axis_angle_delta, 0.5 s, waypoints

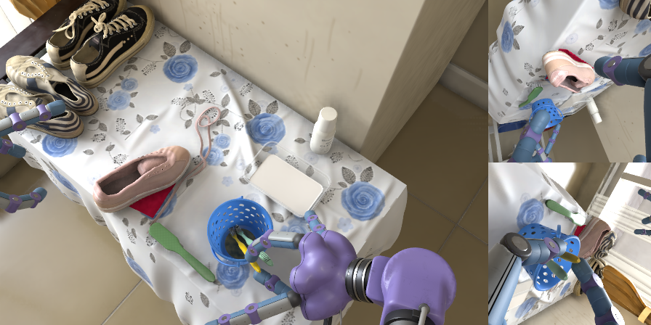R 470 -172 134, 5 79 -62, 51 51 69, 17, tips 0 -19 179, 146 0 157, 0 17 178, -146 0 157. L 512 265 150, 40 -48 -79, 64 75 -13, 84, tips 0 52 179, 144 0 160, 0 -51 179, -146 0 157. Camera 263 -214 953, 42 13 -90, 28 -96 -1

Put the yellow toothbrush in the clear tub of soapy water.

right position: 0.0 0.1 0.0; rotation: 0.69 0.26 0.67 0.1; gripper: 0.9; thumb: 0.0 0.4 0.0; index: 0.0 0.0 0.0; middle: 0.0 -0.5 0.0; ring: 0.0 0.0 0.0
left position: 0.0 0.0 0.0; gripper: 8.3; thumb: 0.0 0.0 0.0; index: 0.3 0.0 -0.3; middle: 0.0 0.0 0.0; ring: -0.1 0.0 -0.1
